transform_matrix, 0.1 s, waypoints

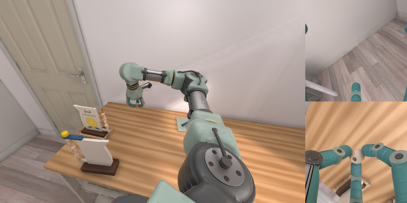R 470 -499 981, 16 -29 -94, -46 82 -33, 20, tips 0 -17 146, 16 9 146, -16 9 146. L 379 487 1234, 97 4 -25, 6 -100 4, 142, tips 0 82 147, 71 -41 147, -71 -41 147. Base. Head -56 33. Camera 73 -74 1373, 47 -70 -54, -83 -56 0
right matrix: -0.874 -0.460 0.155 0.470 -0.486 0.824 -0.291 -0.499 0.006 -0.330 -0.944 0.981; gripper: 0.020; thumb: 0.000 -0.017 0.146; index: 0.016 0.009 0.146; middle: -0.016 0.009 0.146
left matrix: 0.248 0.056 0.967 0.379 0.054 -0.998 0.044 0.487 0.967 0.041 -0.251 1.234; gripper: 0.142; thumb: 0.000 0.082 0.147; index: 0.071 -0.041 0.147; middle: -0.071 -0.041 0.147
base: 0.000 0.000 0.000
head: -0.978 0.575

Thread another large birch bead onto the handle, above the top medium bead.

right matrix: -0.754 -0.621 0.214 0.522 -0.657 0.713 -0.248 -0.430 0.001 -0.327 -0.945 1.020; gripper: 0.006; thumb: 0.000 -0.014 0.145; index: 0.013 0.008 0.144; middle: -0.012 0.007 0.144
left matrix: 0.247 0.056 0.967 0.379 0.054 -0.998 0.044 0.487 0.967 0.041 -0.250 1.234
base: 0.000 0.001 0.000
head: -0.975 0.575
